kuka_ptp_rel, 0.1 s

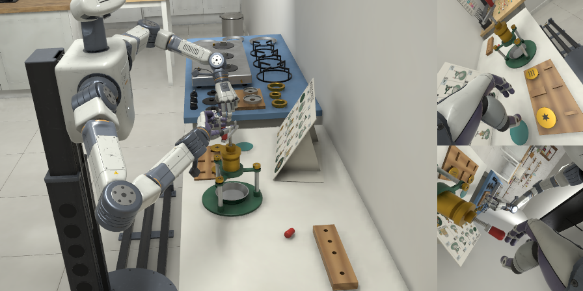R joints 27 63 -50 134 -67 9 41, 441 -61 333, 85 52 -8, -51 86 4, 29, tips 15 24 124, 24 69 126, 7 69 126, -10 40 64, -22 40 57. L joints 77 80 -97 101 121 -52 -71, 444 355 173, 0 0 -100, -26 97 0, 46, tips 15 -17 124, 24 -77 126, 7 -77 125, -10 -40 66, -22 -39 59. Torso joints 736. Base. Camera 390 -1558 1047, 1 89 -47, 100 -4 -4

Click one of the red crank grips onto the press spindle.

R: PTP_REL {A1 -0.50, A2 -0.15, A3 0.23, A4 -0.11, A5 0.32, A6 0.08, A7 -0.68}
R: GRIP(29.5)
R: SET_ring({ring_x 0.0, ring_y -0.1, ring_z 1.0})
L: PTP_REL {A1 -0.08, A2 -0.04, A3 -0.05, A4 0.00, A5 -0.03, A6 0.13, A7 -0.03}
SET_torso({t1 1.0})
